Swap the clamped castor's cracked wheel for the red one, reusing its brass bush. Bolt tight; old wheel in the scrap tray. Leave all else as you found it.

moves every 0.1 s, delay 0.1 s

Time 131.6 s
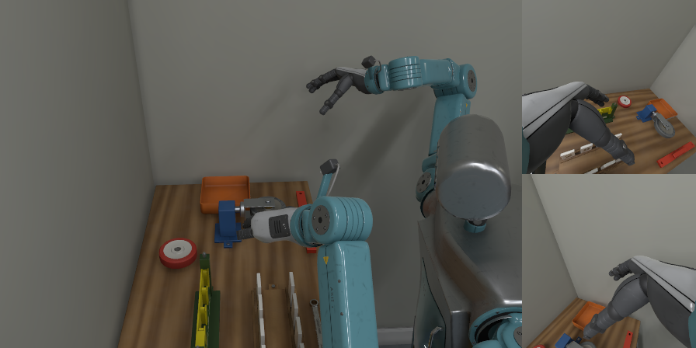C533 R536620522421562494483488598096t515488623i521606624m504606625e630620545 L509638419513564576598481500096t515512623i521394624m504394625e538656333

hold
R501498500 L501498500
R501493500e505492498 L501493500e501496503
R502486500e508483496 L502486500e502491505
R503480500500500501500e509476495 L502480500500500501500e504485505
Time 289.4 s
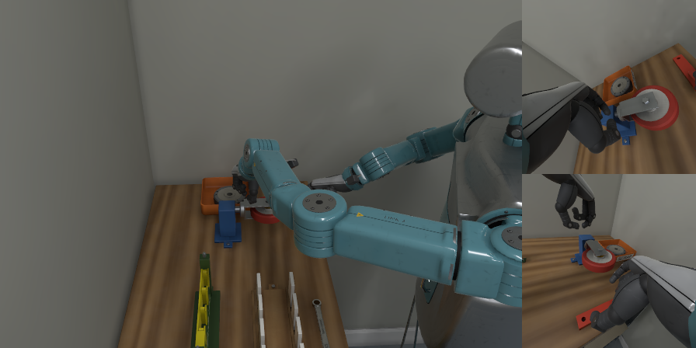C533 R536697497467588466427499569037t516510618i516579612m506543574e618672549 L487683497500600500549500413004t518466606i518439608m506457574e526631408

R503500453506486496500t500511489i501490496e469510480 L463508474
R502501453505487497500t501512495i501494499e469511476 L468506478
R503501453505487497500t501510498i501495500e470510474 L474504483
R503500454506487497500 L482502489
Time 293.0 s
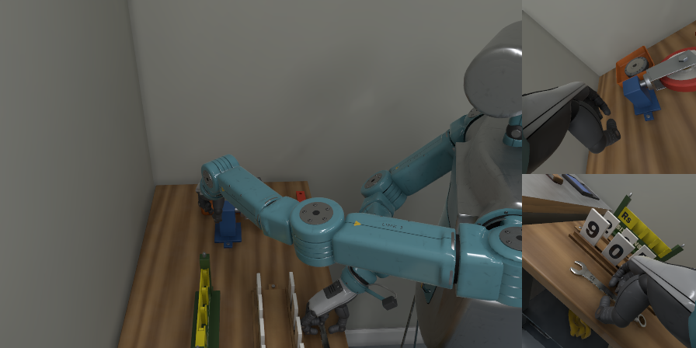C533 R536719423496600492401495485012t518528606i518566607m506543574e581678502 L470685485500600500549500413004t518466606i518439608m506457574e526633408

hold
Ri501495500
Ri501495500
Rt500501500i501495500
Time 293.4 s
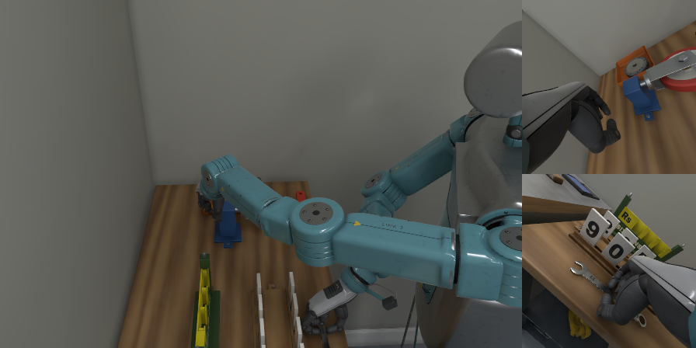C533 R536719423496600492401495486004t518533606i518560608m506543574e581678502 L470685485500600500549500413004t518466606i518439608m506457574e526633408

Rt500502500i500495500
Rt500499500i499500500
R500501500t500501499i500499499m500500499
Rt500502498i500497498m500500497
Rt500502499
R500501500t500503500m500500497
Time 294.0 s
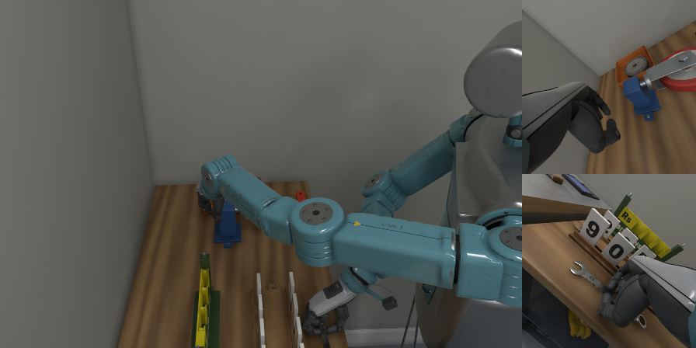C533 R535719423496600491401494486002t518534605i518558607m506543572e581678502 L470685485500600500549500413004t518466606i518439608m506457574e526633408

Ri501496499m500500497
R500502500m500500497
Rm500500497
hold
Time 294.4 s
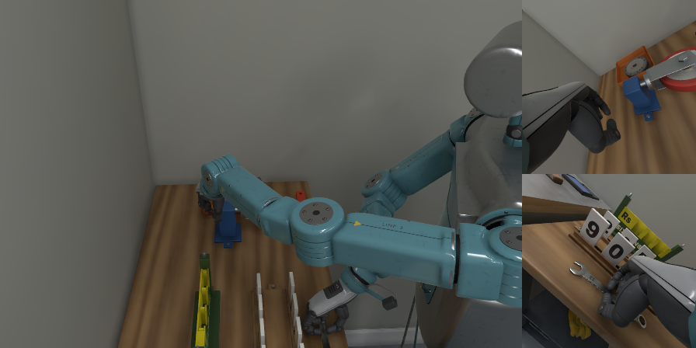C533 R535719423495600491401494486002t518534606i519557608m506544567e581678502 L470685485500600500549500413004t518466606i518439608m506457574e526633408

R500502500
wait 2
R500500500
R500497500
R500494500
R500491499t500504498i500496498m500501499
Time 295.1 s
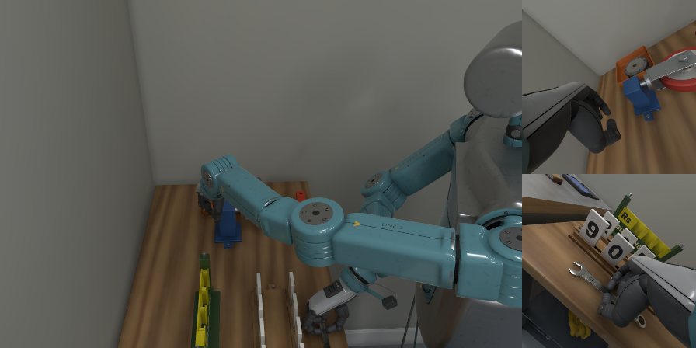C533 R535718424496600492401495486002t518533607i519557608m506543567e581678502 L470685485500600500549500413004t518466606i518439608m506457574e526633408

R500490499
R500490500
R500492500t501505498i501495498m500500498
R500494500
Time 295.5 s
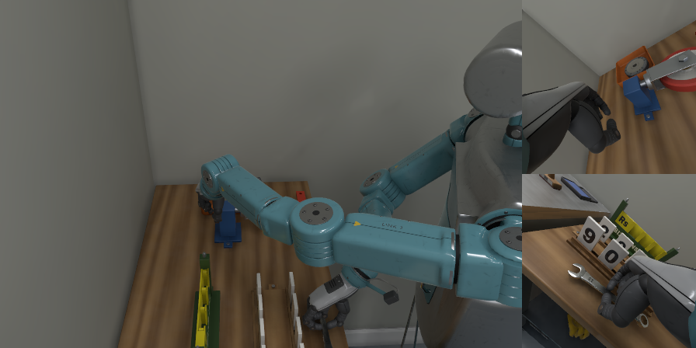C533 R536714423496600491401494486002t517534607i518557608m506544566e580677502 L470685485500600500549500413004t518466606i518439608m506457574e526633408

hold
Rt501506497m500501498
hold
hold
hold
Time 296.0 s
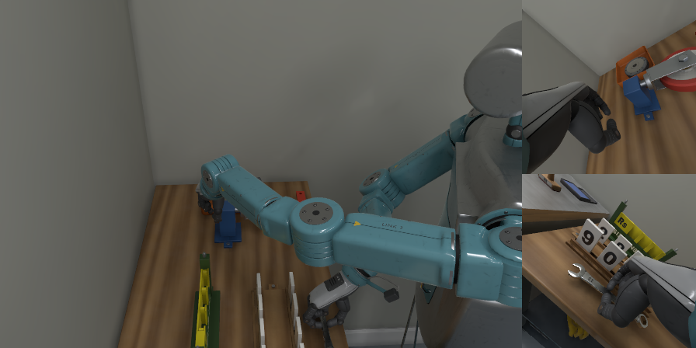C533 R536714423496600492401494486003t518533607i519557608m506545563e580677502 L470685485500600500549500413004t518466606i518439608m506457574e526633408

R500503500
R500507500
R500510500
R500510500
R500509500
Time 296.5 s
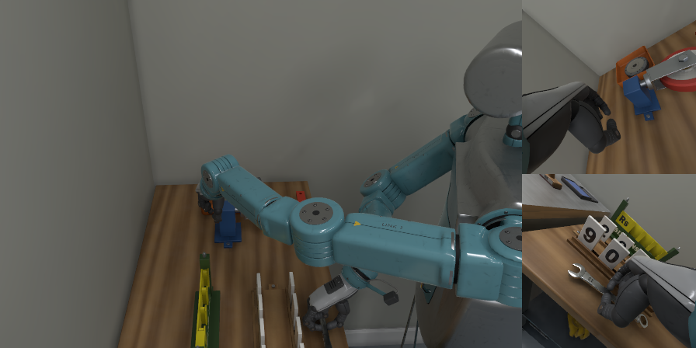C533 R536717423496600492401494485003t518533607i519557608m506545563e581678502 L470685485500600500549500413004t518466606i518439608m506457574e526633408

R500508500
Rt500504498i500496498
Rm500499501
R500502501
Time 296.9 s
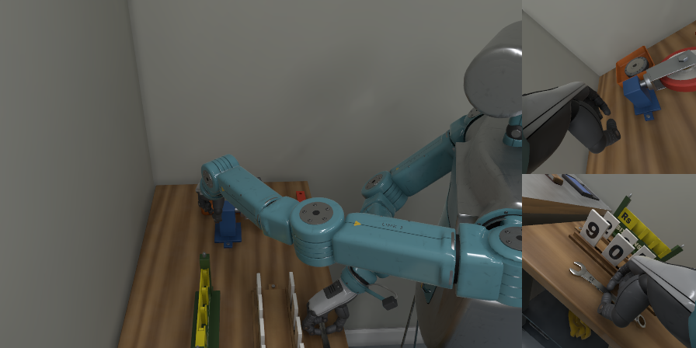C533 R535719423496600491401494485002t518534606i518557609m506545563e582678502 L470685485500600500549500413004t518466606i518439608m506457574e526633408

Rt500505498i501495497
R500500500
hold
Rm500501499
hold
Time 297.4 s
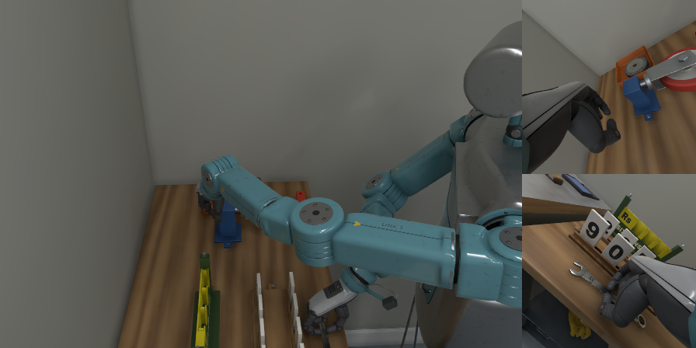C533 R535719423496600491401494486002t517534606i518557609m506545564e582678502 L470685485500600500549500413004t518466606i518439608m506457574e526633408

Rt501504498
Rt500502499i500498499
Rt500499500i500501500m500499501
hold
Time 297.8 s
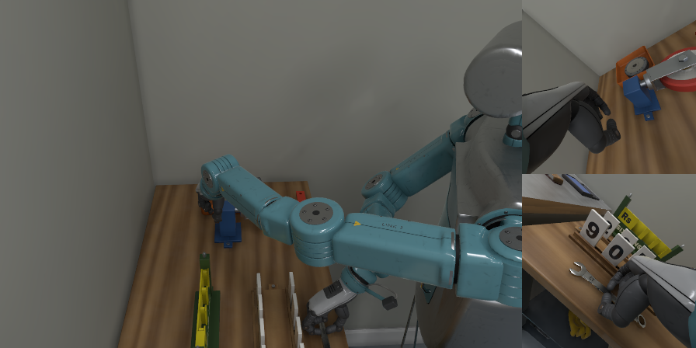C533 R535719423496600491401494486003t518534606i518558609m506545563e582678502 L470685485500600500549500413004t518466606i518439608m506457574e526633408

Rt500498500i500502500
Rt500497500i500503500
Rt500495501i499505500
Rt500495501i499507500m500499505
Rt500497500i499506499m500500506
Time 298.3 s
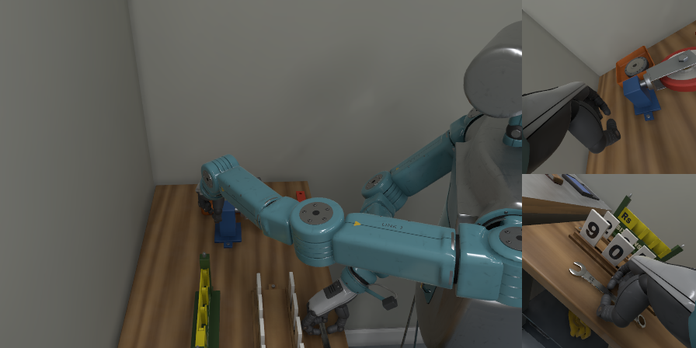C533 R535719423496600492401494486009t517529607i518562609m506544564e582678502 L470685485500600500549500413004t518466606i518439608m506457574e526633408

Ri500503499m500500506
Rm500500506
hold
hold
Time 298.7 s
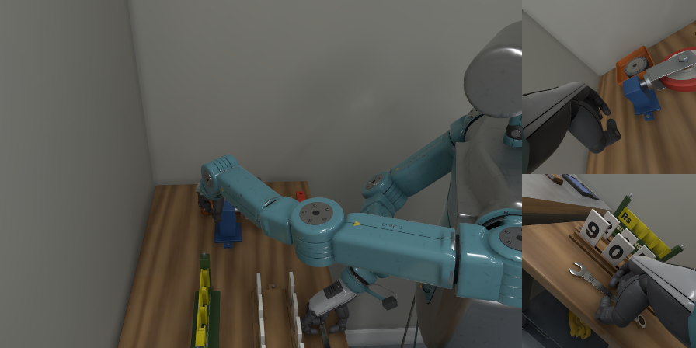C533 R535719423496600492401494486013t518527606i518566608m506543572e582678502 L470685485500600500549500413004t518466606i518439608m506457574e526633408

R500490500
R500481500
R500480500
R500485500
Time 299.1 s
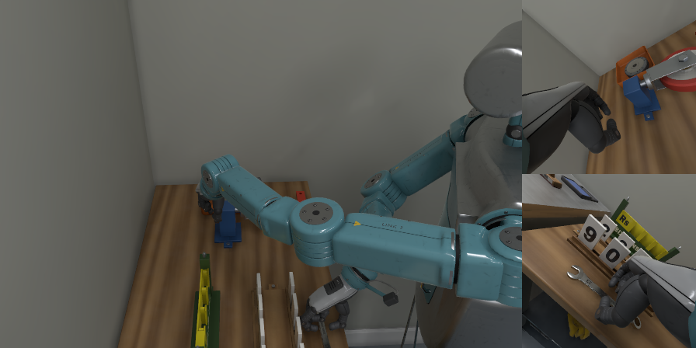C533 R535714423496600491401494486013t518527606i518566608m506543574e580677502 L470685485500600500549500413004t518466606i518439608m506457574e526633408

R500492500
hold
hold
R500500500
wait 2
R500509500
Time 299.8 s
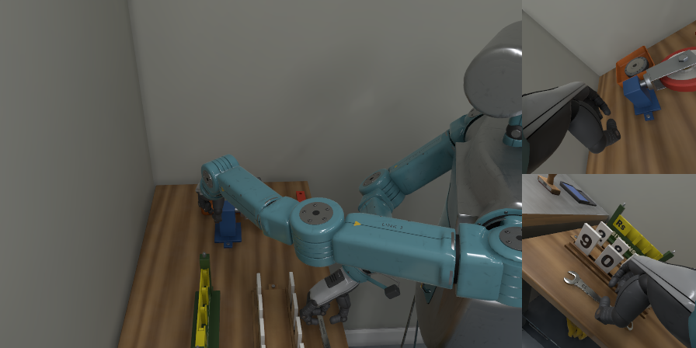C533 R536711423496600492401494485013t518527606i518566608m506543574e580677502 L470685485500600500549500413004t518466606i518439608m506457574e526633408

R500518499500499500500
R500518500
R500513500
R500510500
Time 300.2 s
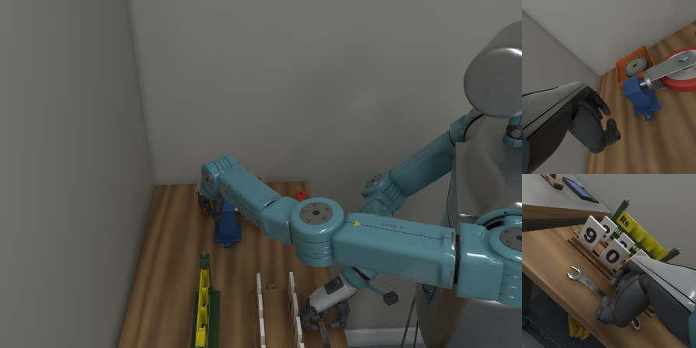C533 R535717423496600492401495485013t518527606i518566608m506543574e582679502 L470685485500600500549500413004t518466606i518439608m506457574e526633408

R500508500e500500501
hold
R500502500
hold
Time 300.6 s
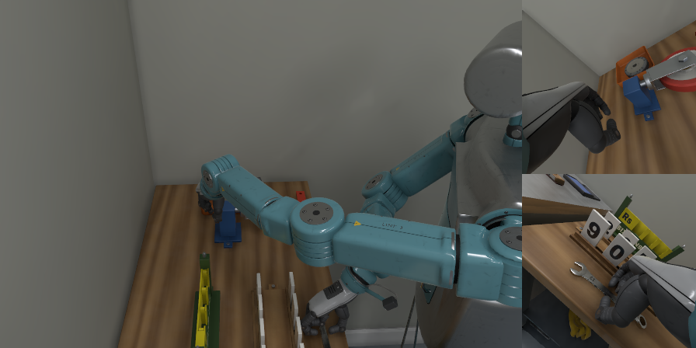C533 R536719423496600491401494485012t517527606i518566608m506543574e582679502 L470685485500600500549500413004t518466606i518439608m506457574e526633408

hold
Rt500505500i500495500
hold
R500501500i500495500
Rt500502501i500495500
Ri500495500
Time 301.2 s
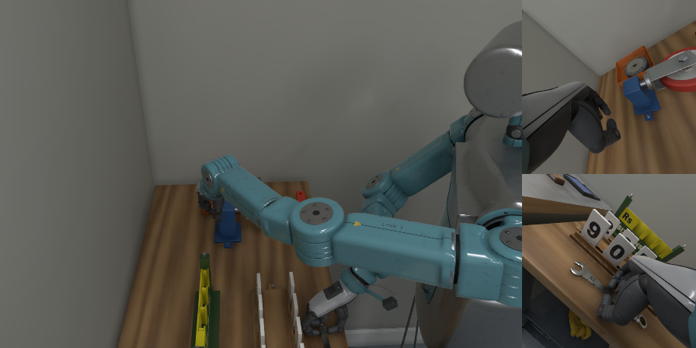C533 R536719423496600491401495485005t517532606i518561608m506543574e582679502 L470685485500600500549500413004t518466606i518439608m506457574e526633408

Rt500502501i500495500
Ri500499500
Rt500500499i500498499
R500501501t501502498i501497498m500500497
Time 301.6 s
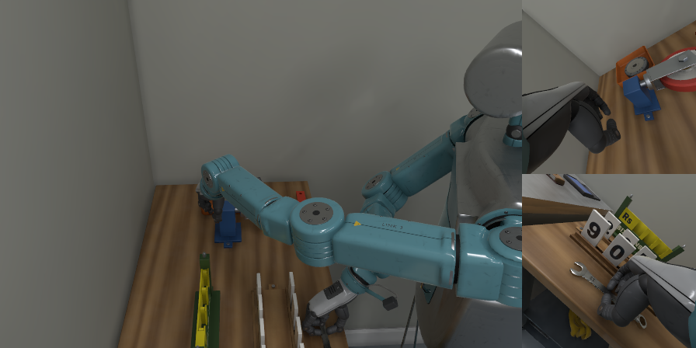C533 R536719423496600491401494485003t517533607i518558608m506543574e582679502 L470685485500600500549500413004t518466606i518439608m506457574e526633408

hold
Rt501503499i501496498m500500497
R500501500t500502499m500500497
Rm500500497
Rm500500497
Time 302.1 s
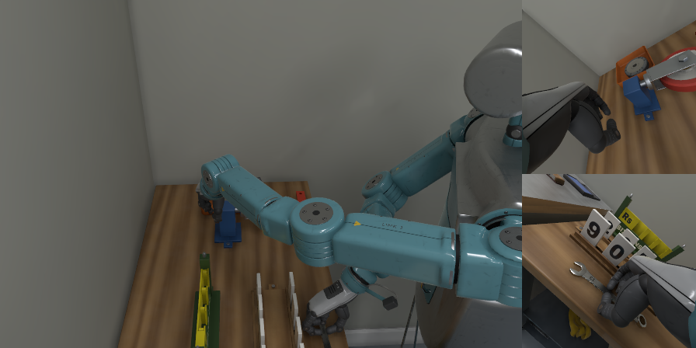C533 R536719423496600491401494485002t518534606i519557608m507544569e582679502 L470685485500600500549500413004t518466606i518439608m506457574e526633408

hold
hold
R500499500
R500497500
R499494500
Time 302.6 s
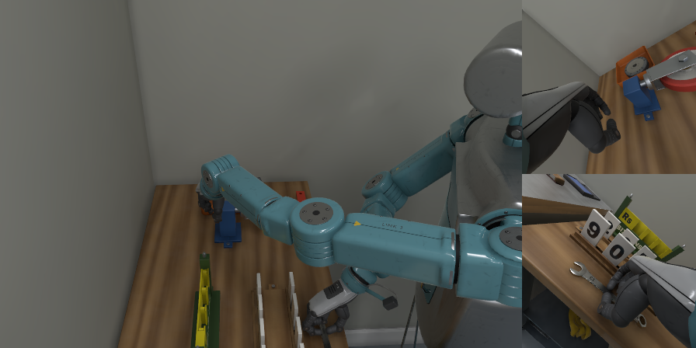C533 R536719423496600492401495485002t518534606i519558608m507544567e582679502 L470685485500600500549500413004t518466606i518439608m506457574e526633408

R500491499t500502499m500501499
R500490499t500503499i501495498m500501498
R500490500
R500492500m500500497
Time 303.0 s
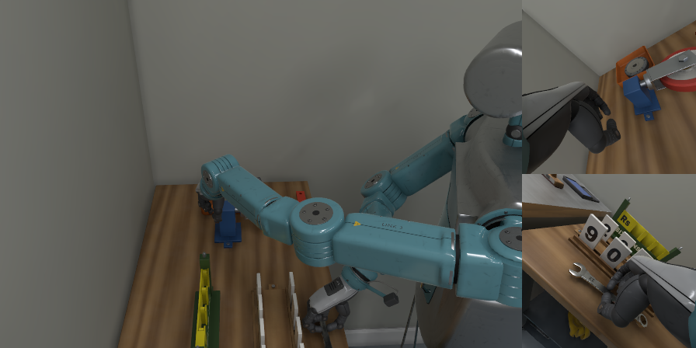C533 R536715423496600492401494485002t518534606i519557608m507544566e581678502 L470685485500600500549500413004t518466606i518439608m506457574e526633408

R500494500
hold
R500498500
hold
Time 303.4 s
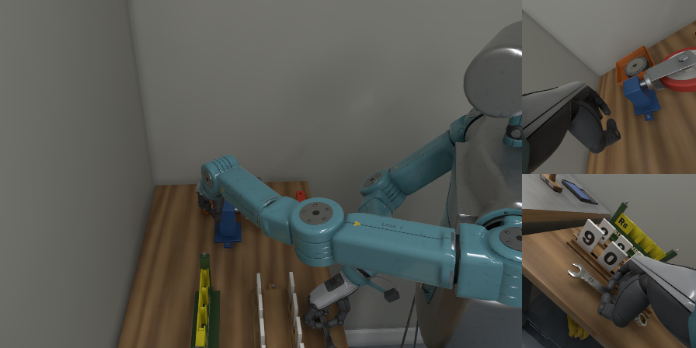C533 R536713423496600492401494485002t518534606i519557608m507544563e580677502 L470685485500600500549500413004t518466606i518439608m506457574e526633408

hold
hold
R499492507500499500500
R497484516500497500500
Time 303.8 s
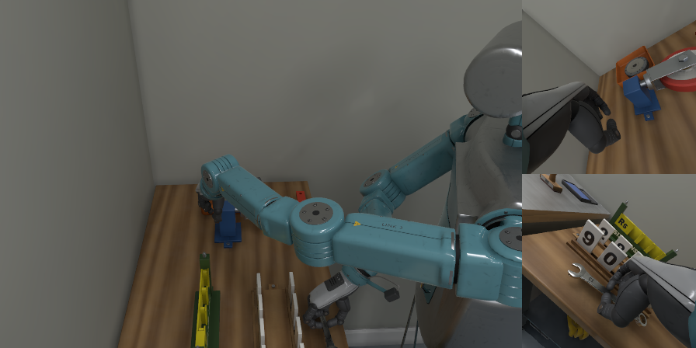C533 R536712424496600491401494484002t518534606i519557608m507544563e580677503 L470685485500600500549500413004t518466606i518439608m506457574e526633408

R493478527500495500500
R490476535499494499500e497483537
R486476541499493499500e499479542
R483477545500493500500e502479542
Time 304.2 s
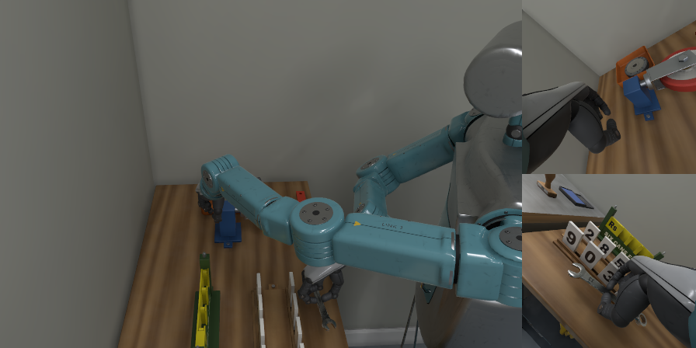C533 R531702438497599490403495476002t518534606i519557608m507544563e579670518 L470685485500600500549500413004t518466606i518439608m506457574e526633408

R482480546500494500500e505479540
R481482546500494500500
R479484546500493500500
R479486546500493499500t500502498i500497498
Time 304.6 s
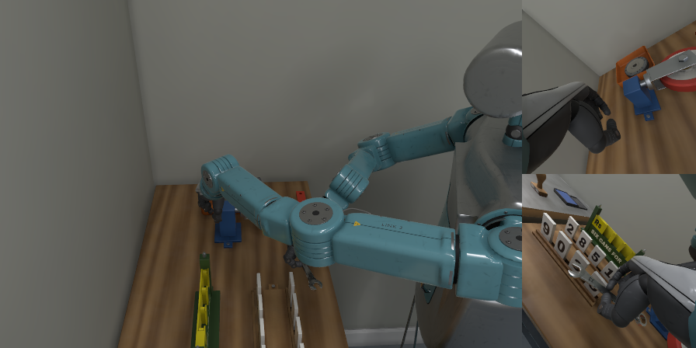C533 R523694458498599490406495466002t518534606i519557608m507544563e582661534 L470685485500600500549500413004t518466606i518439608m506457574e526633408

R478488547500494499500m500500501
R478489547500494500500
R478490547500494500500t500503498i501495498
R477491547500494500500
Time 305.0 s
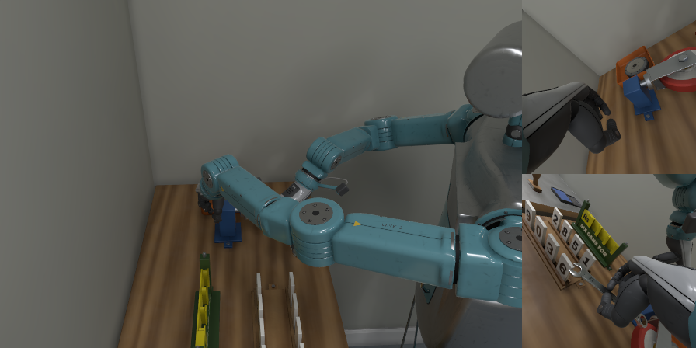C533 R514690478500599490410495458002t518534606i519557608m507544564e587654544 L470685485500600500549500413004t518466606i518439608m506457574e526633408

R476493547500494500500
R477494547500494500500m500501499
R477495546500494500500
R476496547500493500500
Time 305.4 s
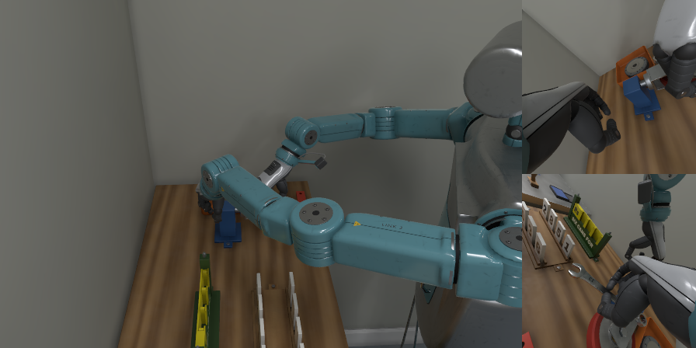C533 R504687498501599489414495450002t518534606i519557609m506545563e588649548 L470685485500600500549500413004t518466606i518439608m506457574e526633408

R476498547501493500500
R476500546501493499500
R477502544500493499500
R479505541500493500500
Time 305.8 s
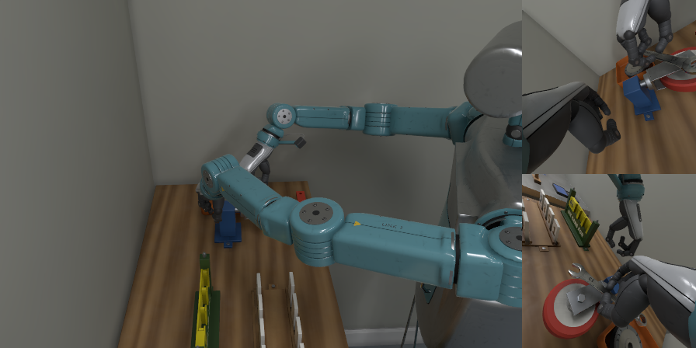C533 R494686518503599489419496441002t518534606i519557609m506545563e581645543 L470685485500600500549500413004t518466606i518439608m506457574e526633408

R483507532501495500500
R488508522501496500500
R495509512
R499510505
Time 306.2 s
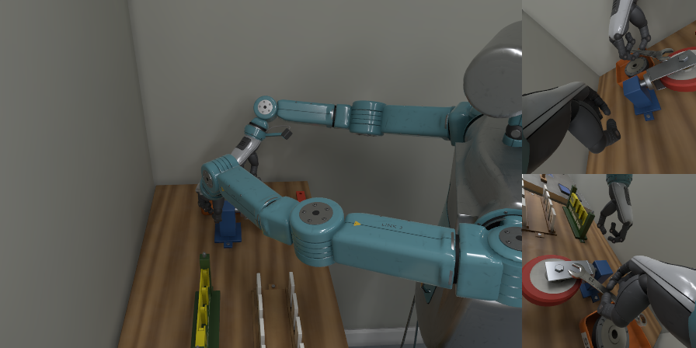C533 R489690528504599489423495436002t518534606i519557609m506545563e572640533 L470685485500600500549500413004t518466606i518439608m506457574e526633408

R500507502
R500503500
hold
hold
